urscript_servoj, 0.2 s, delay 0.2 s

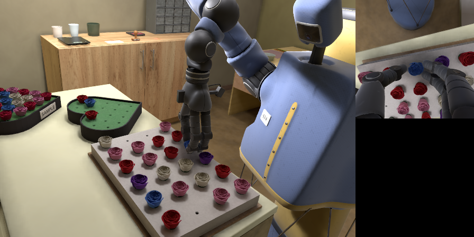R joints 138 15 -102 123 -62 39 110, 494 95 851, 0 2 -100, -7 100 2, 36, tips 0 -30 177, 15 28 178, -15 28 178. Torso joints 304. Base. Camera 750 730 1256, -28 -85 -44, -96 28 8
servoj([2.4120, 0.2549, -1.7817, 2.1458, -1.0773, 0.6733, 1.9175])
rq_move(195)
set_thumb([0.000, -0.030, 0.177])
set_index([0.015, 0.028, 0.178])
set_middle([-0.015, 0.028, 0.178])
set_torso([0.304])
set_base([0.000, 0.000, 0.0000])

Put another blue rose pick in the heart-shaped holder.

servoj([2.4090, 0.2546, -1.7815, 2.1485, -1.0765, 0.6678, 1.9193])
set_base([0.000, 0.000, 0.0003])
